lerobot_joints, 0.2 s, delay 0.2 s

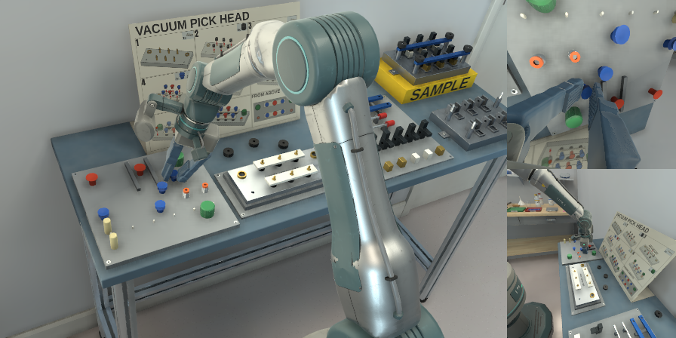R joints 1 33 100 25 42 7, 621 61 22, 13 28 -95, 41 86 31, 15. Torso joints 104. Camera -151 403 824, 60 -44 -67, -51 -86 11
{"j1.pos": 0.8, "j2.pos": 33.0, "j3.pos": 100.2, "j4.pos": 25.0, "j5.pos": 41.7, "j6.pos": 7.0, "grip.pos": 17, "t1.pos": 104.3}

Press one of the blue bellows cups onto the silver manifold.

{"j1.pos": 3.4, "j2.pos": 29.2, "j3.pos": 99.4, "j4.pos": 23.8, "j5.pos": 47.4, "j6.pos": 3.5, "grip.pos": 14, "t1.pos": 104.4}
